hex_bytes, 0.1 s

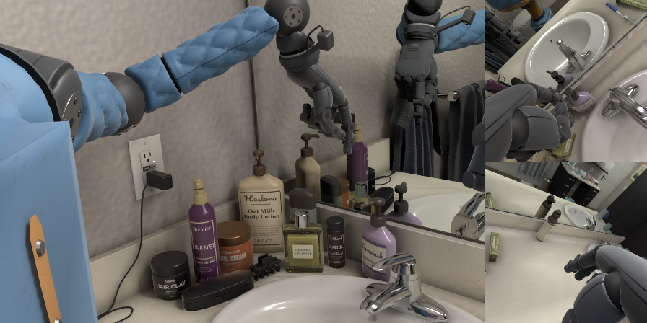R 184 95 278, 0 100 0, 100 0 -1, 96, tips 17 -13 122, 29 106 124, 6 107 125, -18 107 121. L 108 230 868, -24 95 -20, -74 -31 -60, 0, tips 35 -77 95, 29 -110 121, 6 -41 64, -13 -38 60. Camera 531, -2 28 96, 100 8 0

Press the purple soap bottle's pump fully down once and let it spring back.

done
